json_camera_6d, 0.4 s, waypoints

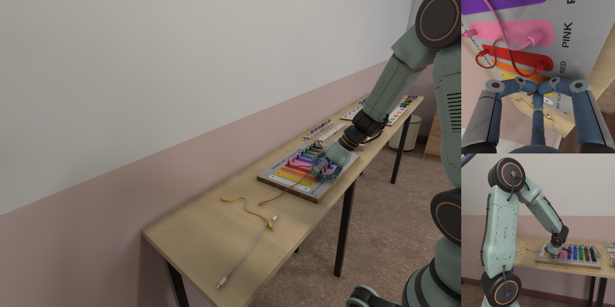R 303 80 842, -48 71 51, 15 65 -75, 5, tips 0 -11 133, 8 4 132, -10 6 133. Base. Camera 495, -9 -90 -42
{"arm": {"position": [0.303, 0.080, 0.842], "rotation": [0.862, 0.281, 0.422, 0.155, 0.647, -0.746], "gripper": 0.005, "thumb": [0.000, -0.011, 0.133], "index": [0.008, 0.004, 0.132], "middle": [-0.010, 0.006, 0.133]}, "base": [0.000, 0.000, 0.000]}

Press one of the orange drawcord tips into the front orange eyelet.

{"arm": {"position": [0.304, 0.082, 0.842], "rotation": [0.862, 0.281, 0.422, 0.155, 0.648, -0.746], "gripper": 0.000, "thumb": [0.000, -0.004, 0.128], "index": [0.007, 0.004, 0.132], "middle": [-0.002, -0.001, 0.126]}, "base": [0.000, 0.000, 0.000]}
